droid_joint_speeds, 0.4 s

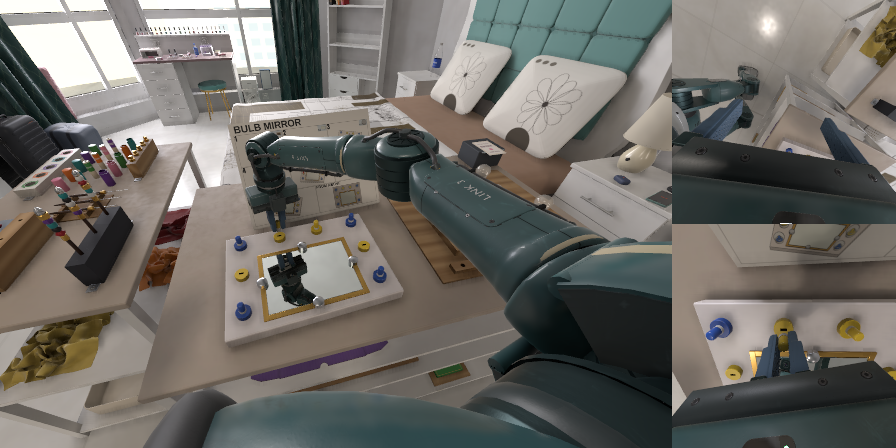R joints 86 12 -100 47 -84 78 31, 613 -116 882, 1 3 -100, 7 -100 -2, 13. L joints 134 80 -110 128 111 -103 144, 311 322 1086, 1 0 -100, 100 7 1, 110. Torso joints 393. Base. Head -26 42. Camera 104 -37 1328, 67 -33 -67, -44 -90 0

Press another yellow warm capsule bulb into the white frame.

[-0.08, -0.05, -0.01, -0.10, -0.02, -0.07, -0.05, 1.00, 0.00, 0.00, 0.00, 0.00, 0.00, 0.00, 0.00, 0.00, 0.000, 0.000, 0.000, 0.000, 0.00, 0.00]
